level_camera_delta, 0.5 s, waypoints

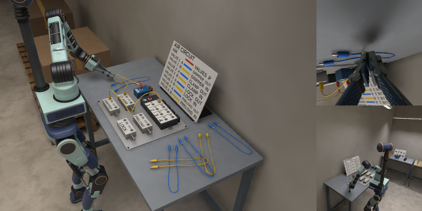R -318 1126 1806, 81 57 -14, 17 0 99, 3. Base. Camera 1161, 0 61 79, 100 -1 0

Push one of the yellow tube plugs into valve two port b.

R508512498500500500521 B500500500
